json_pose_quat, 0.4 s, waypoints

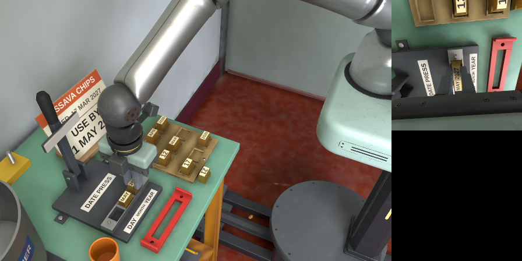R 460 483 55, 0 0 -100, -100 0 0, 15. Camera 114 899 767, 29 -62 -72, -90 -43 0
{"arm": {"position": [0.460, 0.483, 0.055], "rotation": [0.000, -0.707, 0.707, 0.001], "gripper": 0.015}}

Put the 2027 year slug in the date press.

{"arm": {"position": [0.460, 0.483, 0.043], "rotation": [0.001, -0.709, 0.706, 0.003], "gripper": 0.000}}
